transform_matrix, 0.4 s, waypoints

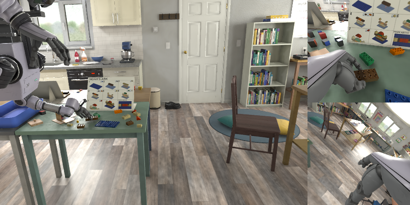R 278 -354 565, 0 0 -100, 100 0 0, 96, tips 15 -12 123, 26 105 124, 5 106 125, -16 106 122, -40 102 103. L 281 485 24, 57 4 -82, 21 -97 10, 15, tips 14 -25 124, 22 -66 125, 5 -44 71, -11 -40 63, -27 -37 57. Base. Camera 505 -1207 668, 15 94 -31, 98 -17 -3
right matrix: 0.000 1.000 0.000 0.278 1.000 0.000 0.000 -0.354 0.000 0.000 -1.000 0.565; gripper: 0.096; thumb: 0.015 -0.012 0.123; index: 0.026 0.105 0.124; middle: 0.005 0.106 0.125; ring: -0.016 0.106 0.122; little: -0.040 0.102 0.103
left matrix: 0.793 0.214 0.571 0.281 0.231 -0.972 0.043 0.485 0.564 0.097 -0.820 0.024; gripper: 0.015; thumb: 0.014 -0.025 0.124; index: 0.022 -0.066 0.125; middle: 0.005 -0.044 0.071; ring: -0.011 -0.040 0.063; little: -0.027 -0.037 0.057
base: 0.000 0.000 0.000

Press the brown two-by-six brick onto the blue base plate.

left matrix: 0.820 0.054 0.570 0.324 0.100 -0.994 -0.049 0.449 0.564 0.097 -0.820 0.055; gripper: 0.000; thumb: 0.017 -0.037 0.122; index: 0.021 -0.055 0.122; middle: 0.005 -0.044 0.067; ring: -0.011 -0.040 0.060; little: -0.027 -0.037 0.053
